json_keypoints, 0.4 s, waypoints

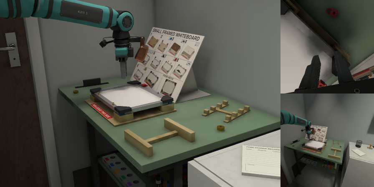R 745 65 891, 0 0 -100, 61 79 0, 27. Base. Camera 58 -1116 1258, 52 80 -32, 83 -56 -5
{"arm": {"points": [745.2, 64.6, 1010.8, 730.6, 45.9, 890.8, 759.2, 83.2, 890.7]}, "base": [0.0, 0.0, 0.000]}

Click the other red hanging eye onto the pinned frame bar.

{"arm": {"points": [709.2, 131.9, 975.5, 687.7, 121.1, 855.6, 729.9, 141.8, 855.4]}, "base": [-0.1, 0.1, 0.000]}
